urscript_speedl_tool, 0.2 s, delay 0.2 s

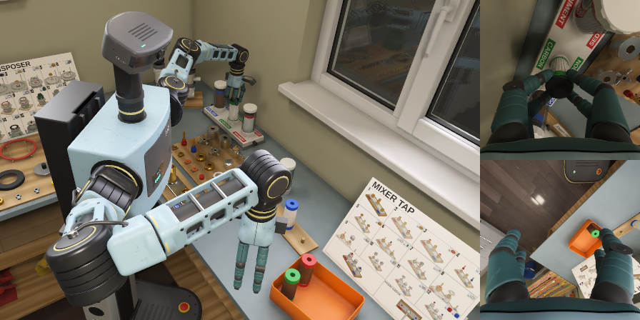R 78 660 508, 0 100 0, 17 0 98, 112, tips 19 -66 131, 19 66 131, -19 66 131, -19 -66 131. L 48 917 1557, 1 100 1, -43 1 -90, 16, tips 19 15 130, 19 -16 130, -19 -18 130, -19 17 130. Base. Camera 1061, 5 63 78, 100 -8 0

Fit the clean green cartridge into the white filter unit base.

speedl(in_tool([0.001, -0.002, 0.000, 0.00, 0.00, 0.00]), a=5) # right
rq_move(0) # right
set_thumb([0.000, 0.000, 0.000]) # right
set_index([0.000, 0.000, 0.000]) # right
set_middle([0.000, 0.000, 0.000]) # right
set_ring([0.000, 0.000, 0.000]) # right
speedl(in_tool([-0.002, 0.001, -0.001, 0.00, 0.00, 0.00]), a=5) # left
rq_move(254) # left
set_thumb([0.005, -0.006, -0.002]) # left
set_index([0.000, 0.000, 0.000]) # left
set_middle([-0.010, -0.004, 0.009]) # left
set_ring([-0.010, 0.000, 0.005]) # left
set_base([0.000, 0.000, 0.00])
